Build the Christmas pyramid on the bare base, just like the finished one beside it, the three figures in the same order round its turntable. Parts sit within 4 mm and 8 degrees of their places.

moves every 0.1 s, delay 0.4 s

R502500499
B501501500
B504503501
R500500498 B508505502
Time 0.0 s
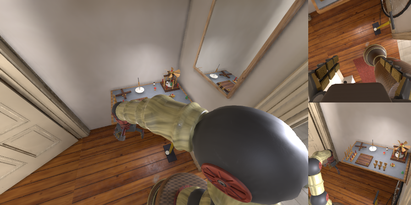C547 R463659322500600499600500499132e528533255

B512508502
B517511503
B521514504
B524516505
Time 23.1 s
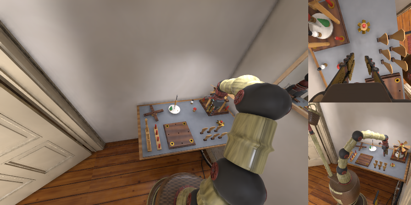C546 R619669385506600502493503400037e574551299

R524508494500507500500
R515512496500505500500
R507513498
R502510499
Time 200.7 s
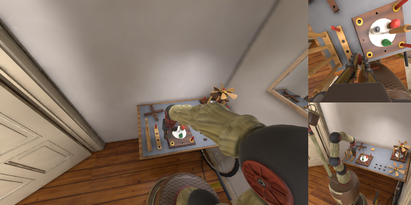C546 R524673333499600500599501484011e545536255

R502508498500501500500
hold
hold
hold
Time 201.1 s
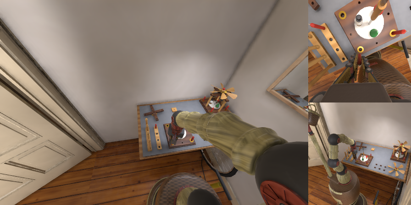C546 R532677326500600499596500473011e546536251

hold
R503501505
R506504510
R506505511
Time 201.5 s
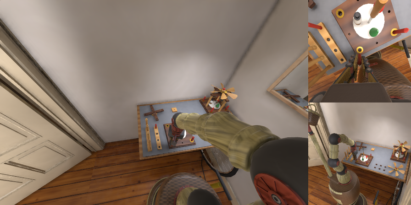C546 R532679325500600499596500472011e546536252

R505504508
R503502503
R502501500501498500500
R501501499501489500500
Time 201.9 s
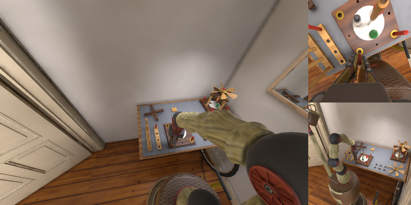C546 R533680328500600499596500472011e546537256

R501502499500480500500
R501502499500472500500
R501501500500468500500
R501500499500468500500
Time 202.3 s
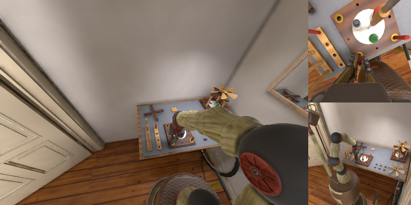C546 R535682330500600499596500473011e545537258

R501500499500468500500
R501501500501469500500
R500501500501470500500
R500502499501476500500
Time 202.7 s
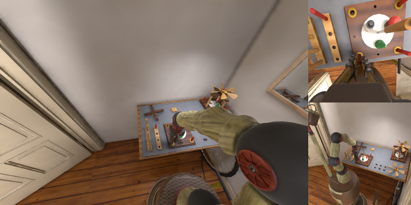C546 R535683330500600499599500511011e545538259

R500504500500482500500
R501505500500489500500
R501505500500495500500
R501503499
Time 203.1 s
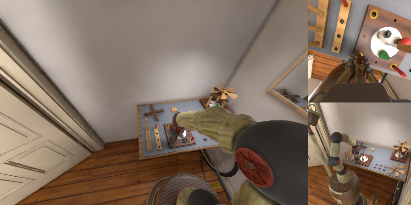C546 R534684330500600500584500555011e545538260

hold
hold
R501501499500500500523
Re500504497
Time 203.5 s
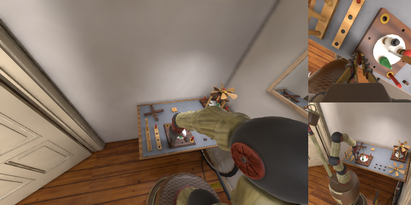C546 R534687330500600499572500569011e545539262

hold
hold
R501499499
hold
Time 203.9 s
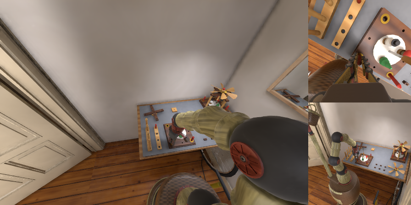C546 R534687330500600499572500569011e545539263

hold
hold
R501494499
R501485499
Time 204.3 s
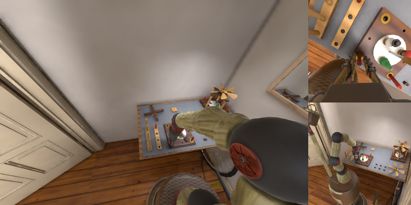C546 R534687330501600499572500569030e545539262

R499476500501501500500
R497471502501502500500
R491473509500506500500
R481478520499511500500
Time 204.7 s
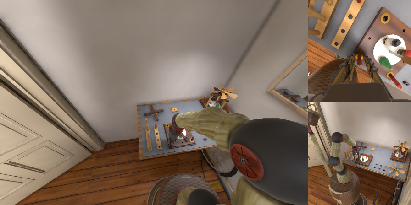C546 R534686330501600499572500569034e545539261

R472484530499515501500
R467488537500518501500
R466490539500520500500
R466491539501520501500
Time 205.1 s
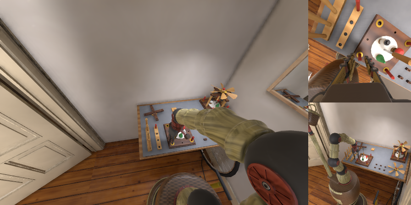C546 R531675333501600500577499564034e545537257

R468493537501519501500
R473496532501517501500
R478501526501513501500
R484507519501510501500
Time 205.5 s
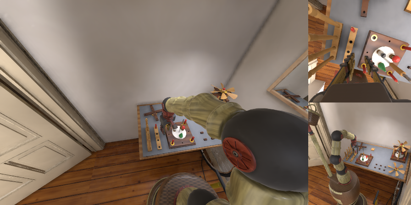C546 R519671347501600499589499545034e541538267

R491517511501506501500
R497528504
R500534500
R501533499
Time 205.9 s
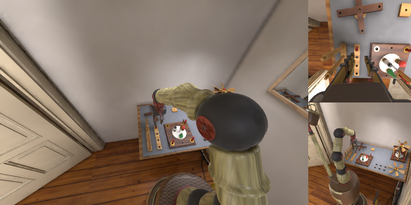C546 R506670361501600499598499521034e535541279

R501526498500500500500
R501517498
R501508499
hold
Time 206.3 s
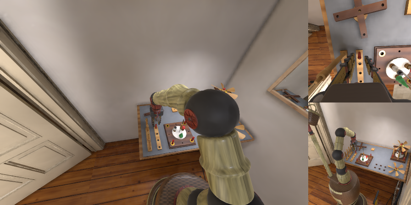C546 R504681364501600499599499516034e532546287

hold
hold
hold
R501499499500500500466
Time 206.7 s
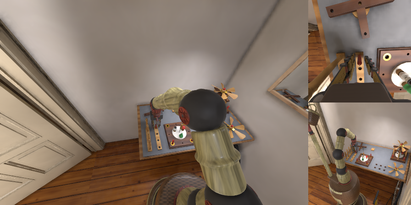C546 R504690364501600499599499516034e530549291

hold
hold
hold
hold
hold
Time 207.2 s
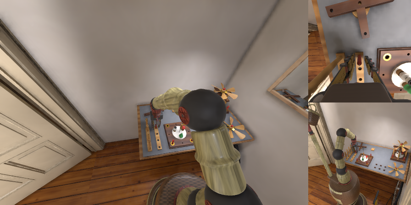C546 R504690364501600499599499516034e530550291

hold
hold
hold
hold
